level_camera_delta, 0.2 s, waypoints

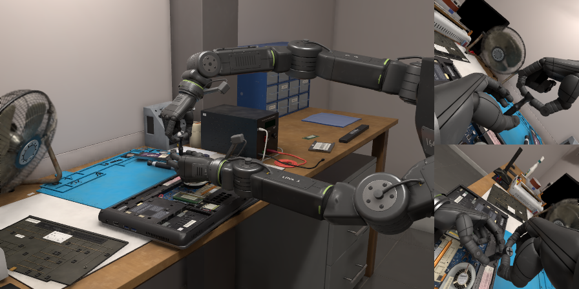R -91 313 1089, 1 100 0, -70 1 -72, 3, tips 12 28 89, 15 48 91, 5 38 53, -9 36 47, -18 35 43. L -85 340 1080, -36 -1 93, 93 0 36, 23, tips 13 -22 105, 20 -57 106, 5 -57 105, -8 -34 55, -18 -33 50. Camera 450, 0 28 96, 100 0 0

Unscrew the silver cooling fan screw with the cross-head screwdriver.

R502501502500528501497t502513494i503487493m500500500r500499500l501499501 L500500500500500500501t500500500i500501500m500501500r500499500l500500500
